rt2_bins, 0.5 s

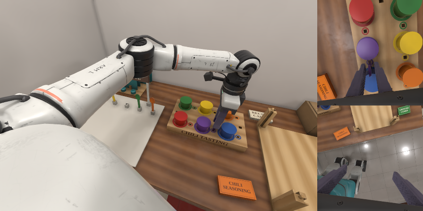R 299 -250 386, 0 0 -100, 0 -100 0, 128. L 566 131 91, -1 1 -100, 92 39 0, 24. Base. Head 43 42. Camera 131 56 526, 54 50 -67, 68 -74 0

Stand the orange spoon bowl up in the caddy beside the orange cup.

0 128 128 128 128 128 128 0 127 130 150 128 128 128 208 128 128 128 128 128
